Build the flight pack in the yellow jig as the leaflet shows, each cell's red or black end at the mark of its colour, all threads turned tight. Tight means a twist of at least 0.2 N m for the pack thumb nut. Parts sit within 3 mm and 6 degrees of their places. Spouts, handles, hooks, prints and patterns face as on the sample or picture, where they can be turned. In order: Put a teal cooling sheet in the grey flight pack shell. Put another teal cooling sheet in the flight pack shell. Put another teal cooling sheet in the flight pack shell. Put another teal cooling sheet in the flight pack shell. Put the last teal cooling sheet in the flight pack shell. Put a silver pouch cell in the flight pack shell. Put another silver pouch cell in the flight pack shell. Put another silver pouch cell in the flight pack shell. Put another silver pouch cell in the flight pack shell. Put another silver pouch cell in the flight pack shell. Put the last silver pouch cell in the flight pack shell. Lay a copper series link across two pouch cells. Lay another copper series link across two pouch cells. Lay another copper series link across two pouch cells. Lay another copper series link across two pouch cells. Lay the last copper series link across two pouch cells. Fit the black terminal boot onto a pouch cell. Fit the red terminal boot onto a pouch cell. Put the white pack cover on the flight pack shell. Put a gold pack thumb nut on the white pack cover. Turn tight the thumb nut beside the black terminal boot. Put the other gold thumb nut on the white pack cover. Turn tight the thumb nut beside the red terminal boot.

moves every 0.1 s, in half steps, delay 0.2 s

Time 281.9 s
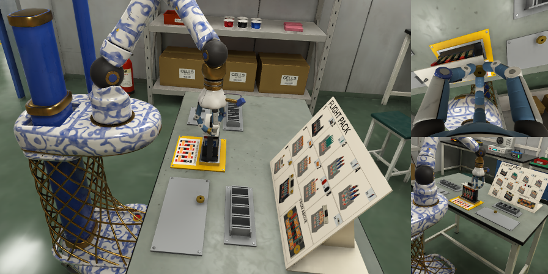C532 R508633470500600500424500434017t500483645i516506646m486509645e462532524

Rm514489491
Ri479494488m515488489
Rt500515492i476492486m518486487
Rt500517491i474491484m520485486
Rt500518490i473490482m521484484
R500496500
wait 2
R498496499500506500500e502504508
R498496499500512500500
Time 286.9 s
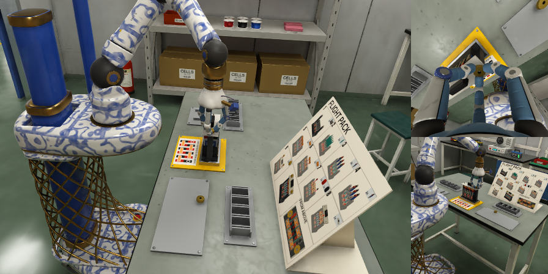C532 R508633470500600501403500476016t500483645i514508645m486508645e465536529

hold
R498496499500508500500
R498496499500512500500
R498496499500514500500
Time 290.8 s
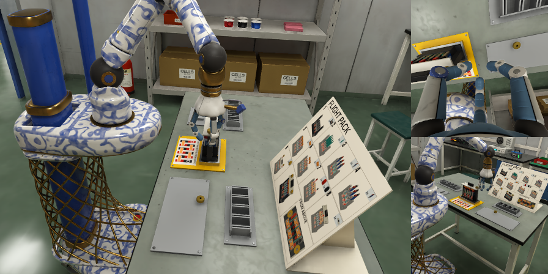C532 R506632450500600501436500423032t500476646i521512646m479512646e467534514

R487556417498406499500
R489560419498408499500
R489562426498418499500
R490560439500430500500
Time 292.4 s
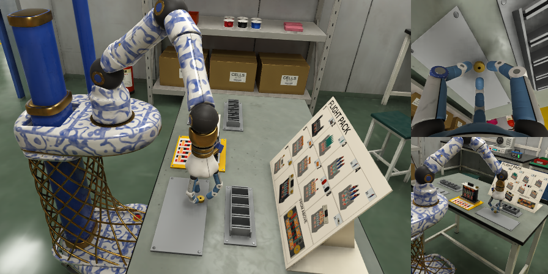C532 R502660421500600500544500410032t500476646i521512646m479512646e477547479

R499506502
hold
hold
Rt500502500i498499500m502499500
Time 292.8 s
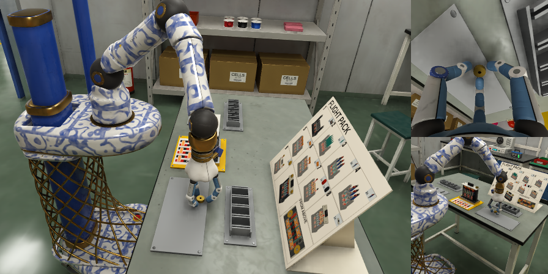C532 R502663421500600500544500410032t500476646i521512646m479512646e478548478

Rt500504500i496498500m504497500
Rt500504500
Rt500504500i496498500m504497500
Rt500504500i496498500m504498500
Rt500504500i496498500m504498500
Rt500504500i496497500m504498500
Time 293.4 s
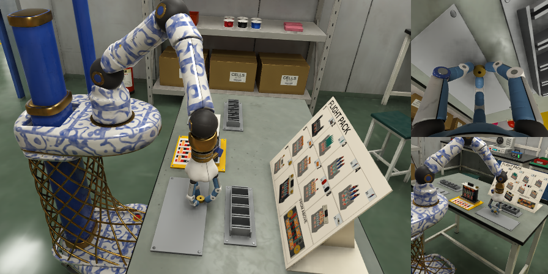C532 R502663421500600500544500410025t500479646i518510646m482510646e478548478

Rt500501499i497498499m502499499
Rt500505497i493496496m506496496
Rt500506497i491495495m508495495
R500498500i492495496
R500494500
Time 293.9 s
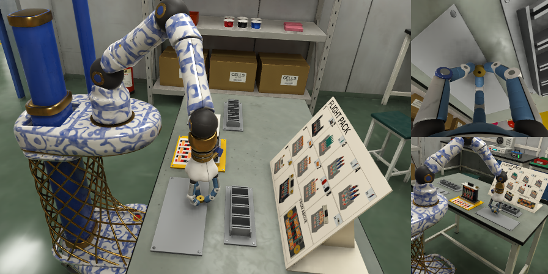C532 R502663421500600500544500410019t500482646i515509647m485509647e478548478

R500488500i493496496
R500478500e500494514
R500472500e497490515
R500480500
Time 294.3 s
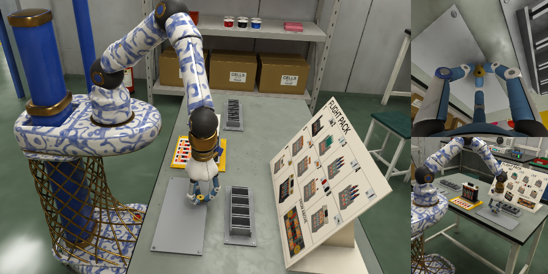C532 R502662421500600500544500410018t500482646i515509646m485508646e477548478

R500492500
hold
hold
R502484511499484502500
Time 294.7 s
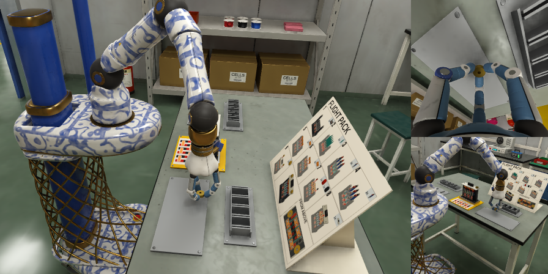C532 R502658421500600500544500410018t500482646i515509646m485508646e477546480

R504468524500466500500
R506454542500442500500
R505448554500422500500
R509444563500408500500
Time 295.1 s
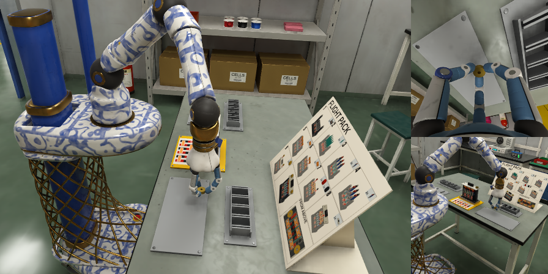C532 R502655423500600500554500416018t500482646i515509646m485508646e475544482

R508444568500402500500
R508446568501402503500
R508448568501402503500
R508450568502402501500
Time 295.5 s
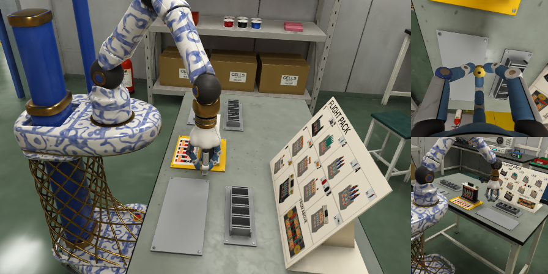C532 R504644436500600499593499464018t500482646i515509646m485508646e464533488

R507450569502402501500
R507452569502402501500
R510456569502402501500
R509458566502402501500
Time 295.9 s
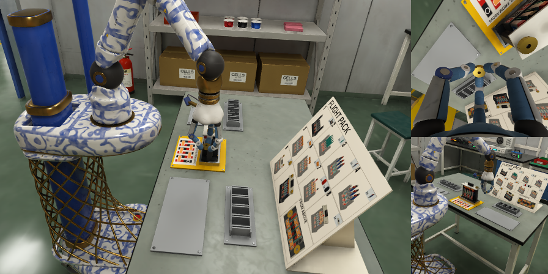C532 R505633450500600499594500535018t500482646i515509646m485508646e453526493

R508458568500400500500
R508462568500402500500t500506497i494495497m507497497
R508464568502402501500
R508468568502402501500
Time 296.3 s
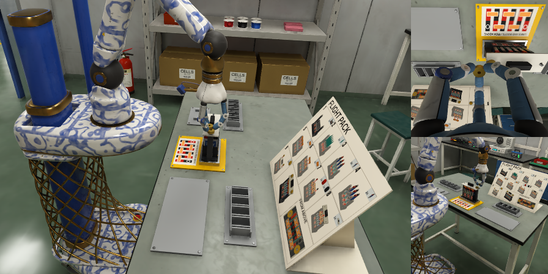C532 R507624464500600499548501588018t500482646i515509646m485508646e444522497

R508470568502402501500
R507474569500402500500
R508480568500402500500
R508490568502402501500
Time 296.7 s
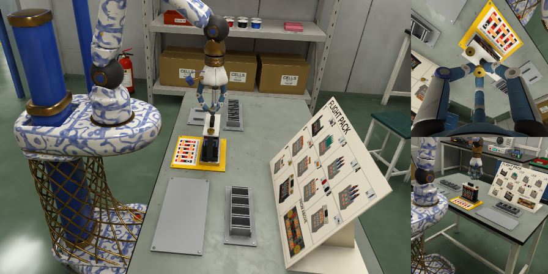C532 R508618477500600499487501599018t500483646i515508646m486509646e438520500

R508502565502404501500
R507524559502412501500
R505544551500424500500
R504548531500452500500
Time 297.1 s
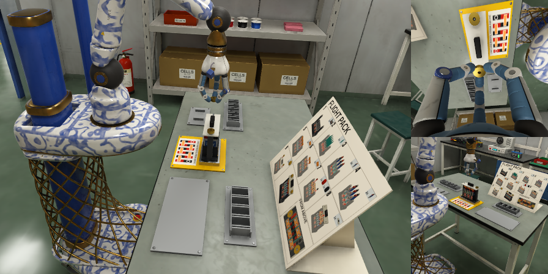C532 R510615491500600499425501566018t500483646i515508646m486509646e437520502

R500540514501480498500
R501522503501496498500i492496497m506495497
R500506500
hold
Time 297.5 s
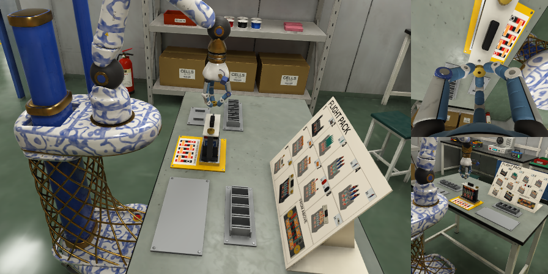C532 R511624500500600499403500526018t500483646i515508646m486509646e441521503

hold
R500506500502500501500
R500516500
R500526500
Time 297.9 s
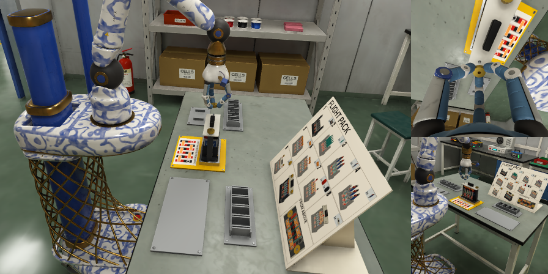C532 R511625500500600499403500526018t500482646i514509647m485508646e441521502

R499530502
R500526500
R500518500e510502507
R500510500i493495496m508497497
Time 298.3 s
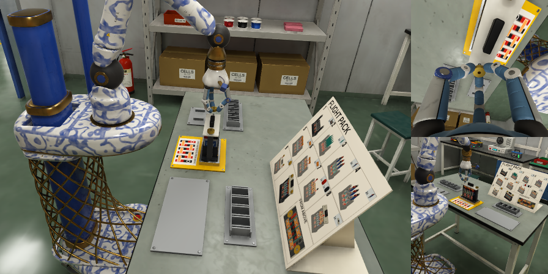C532 R511630500499600499403500526018t500482646i514509647m485508646e444522502

hold
hold
R500498500
R500498500500504500500t500507497i491494495m508495496
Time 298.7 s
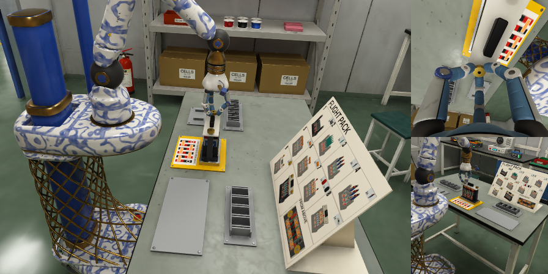C532 R511632500499600499403500526018t500482646i515509646m485508646e446522503

R500498500500528500500t500508497i490494495m509495495
R500498500500558500500m510495495
R500498500500586500500
R500498500500604500500m509494495
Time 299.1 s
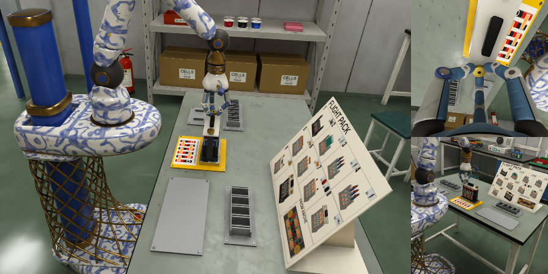C532 R511632500499600499406500533018t500482646i515508646m486508646e446522503

R500498500498612499500
R500498500500612500500
R500498500500612500500
R500500500500614500500
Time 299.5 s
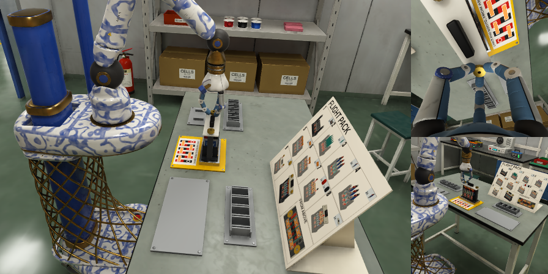C532 R511632500500600499458501591018t500482646i515508646m486508646e446522504

R498500499500612500500
R498498499500612500500
R500498500500614500500
R500498500500614500500
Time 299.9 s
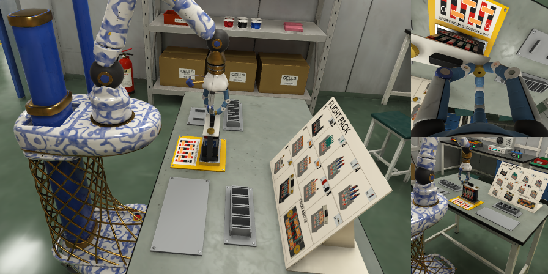C532 R511632500500600500537500593018t500483646i515508646m486509646e446522506

R500498500500612500500
R500500500500612500500
R500500500500612500500
R499498502500614500500i489495494m509493495
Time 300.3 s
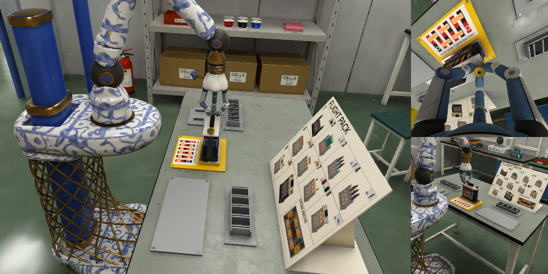C532 R511632500500600499593500536018t500483646i515508646m486509646e446522508

R499498502500612500500
R499500502500612500500e501502517
R498500499500612500500
R500502500503614499500t500508496i489496495m507491495
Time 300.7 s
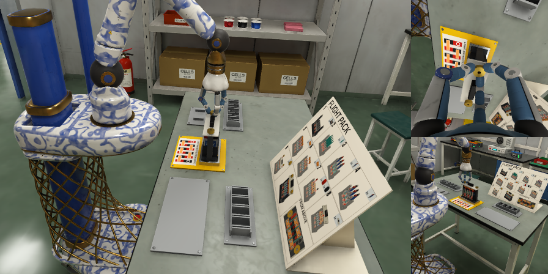C532 R511632500500600499594500466018t500483646i514508646m486509646e446523510

R500500500503614499500
R499500502501614498500
R499500502500614500500
R500498500500612500500
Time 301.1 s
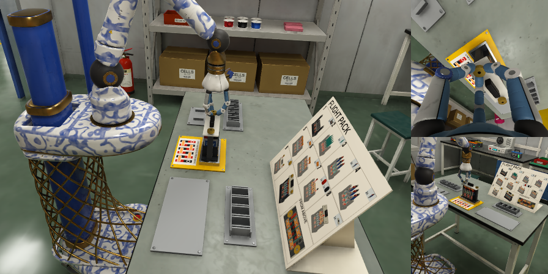C532 R511633500500600500530500405018t500483646i514509646m485508646e446523513

R500498500500612500500
R500500500500612500500i491494495m510493495
R500500500500614500500
R499498502500612500500e501506527
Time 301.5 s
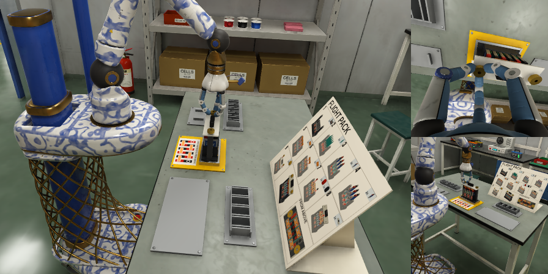C532 R511633500500600500451500413018t500483646i514509646m485508646e447523516

R499500502500612500500
R498502499500610500500i487500495
R498502499500598500500
R500502500500580500500t500506497i491499496m506493496e506512538
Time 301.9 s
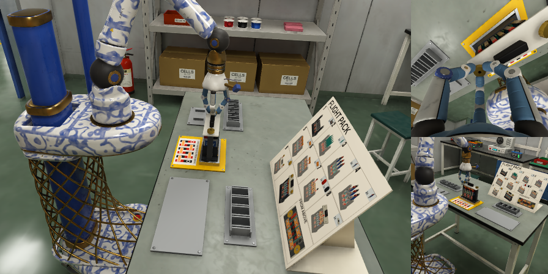C532 R511632500500600500403500475018t500483646i516505646m486509646e447525521

R500500500501546498500t500502499i498498499m503499499e508512536
Rt500499500i502498500m501502500
R500500500500502500500i502498500m500502500
Rt500498500i502499500m499502500
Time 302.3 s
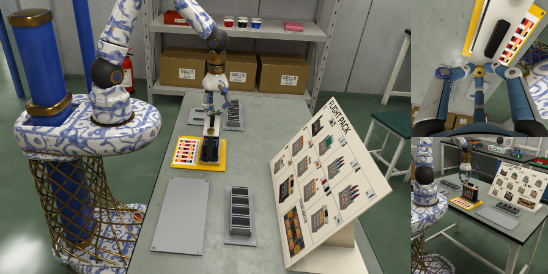C532 R511633500500600500403500522019t500482646i516508646m485509647e448527528

Rt500498500i503500500m498501500
Rt500496500i504501500m497502500
Rt500498500
Rt500498500i502503500m497501500
